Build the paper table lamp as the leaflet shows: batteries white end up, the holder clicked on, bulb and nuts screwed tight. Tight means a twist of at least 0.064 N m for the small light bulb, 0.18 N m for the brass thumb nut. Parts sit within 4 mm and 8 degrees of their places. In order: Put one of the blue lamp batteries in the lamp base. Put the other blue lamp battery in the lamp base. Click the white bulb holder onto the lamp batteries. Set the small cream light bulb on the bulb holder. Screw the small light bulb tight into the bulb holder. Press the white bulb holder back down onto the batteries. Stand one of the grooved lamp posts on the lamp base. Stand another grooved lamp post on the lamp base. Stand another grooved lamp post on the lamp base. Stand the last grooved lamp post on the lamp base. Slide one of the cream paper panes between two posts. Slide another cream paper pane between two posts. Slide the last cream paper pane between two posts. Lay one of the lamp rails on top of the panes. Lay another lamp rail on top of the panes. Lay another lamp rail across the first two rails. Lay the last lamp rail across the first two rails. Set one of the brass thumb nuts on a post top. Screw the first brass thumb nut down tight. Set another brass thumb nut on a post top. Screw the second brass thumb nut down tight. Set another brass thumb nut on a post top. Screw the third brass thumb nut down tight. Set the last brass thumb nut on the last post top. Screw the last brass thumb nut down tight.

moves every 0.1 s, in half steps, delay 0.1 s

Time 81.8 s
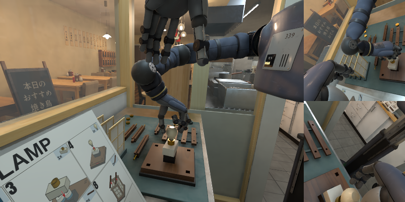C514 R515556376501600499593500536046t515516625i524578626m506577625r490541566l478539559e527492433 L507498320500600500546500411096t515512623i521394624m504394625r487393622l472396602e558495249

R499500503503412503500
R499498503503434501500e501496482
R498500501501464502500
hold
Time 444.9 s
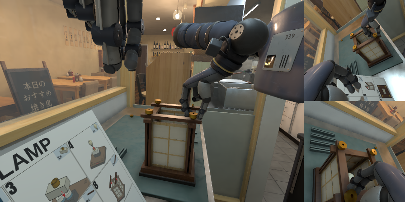C514 R526535356500600500435500576021t515528625i524564626m506562626r490543556l478542551e527475413 L488499286500600500495500400020t515471624i524435625m506436625r490460566l479461560e554479250

Rt500496500i500505500m500507500r500499502l500499503
Rt500498500m500505500r500498506
Rr500499505l501498506
Rr500499503l500499503
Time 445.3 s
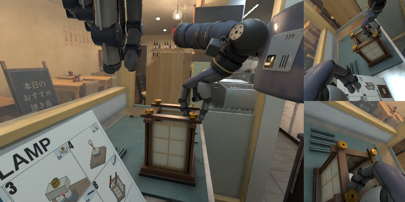C514 R526535356500600500435500576030t515524625i524569626m506569626r490542559l478541553e527475413 L488499286500600500495500400020t515471624i524435625m506436625r490460566l479461560e554479250

Rr500500502l500500503
R500500500499488498500r500500502l500500502
R500500500500470500500r500500502e498480516
R501500502500442500500r500500502
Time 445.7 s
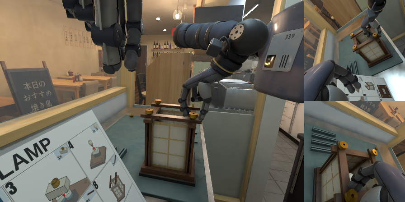C514 R526535356500600500432500573031t515524625i524569626m506569626r490541563l478540557e527475413 L488499286500600500495500400020t515471624i524435625m506436625r490460566l479461560e554479250

R501498502500414500500r500500502l501500501e492498561
R501498502500402500500e491516578 Le505492496
R501500502500400500500r500499501
R501500502498398501500r500499501l500499501e502502602
